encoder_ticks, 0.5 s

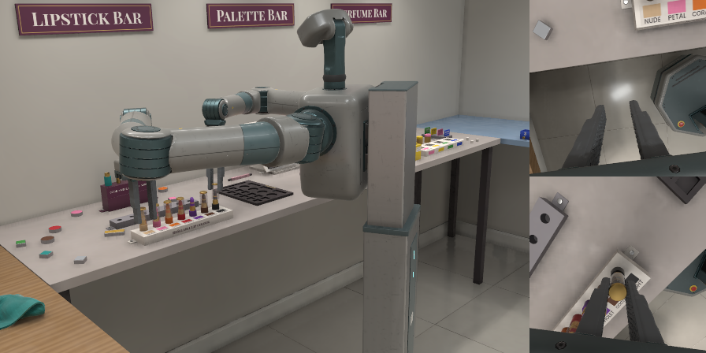R joints 90 30 -87 121 -89 85 -4, 487 -56 106, -1 12 -99, -100 -8 0, 24. L joints 101 67 -96 124 -84 91 32, 482 356 136, 0 0 -100, -43 -90 0, 36. Torso joints 684. Base. Camera -384 1532 622, 38 -89 -26, -92 -39 -3
3070,2389,1056,3424,1038,3019,2008,24,3199,2805,961,3456,1095,3089,2411,36,684,0,0,2048

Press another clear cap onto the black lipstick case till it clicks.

3064,2380,1053,3420,1030,3017,2013,0,3199,2805,961,3456,1095,3089,2411,36,684,0,0,2048
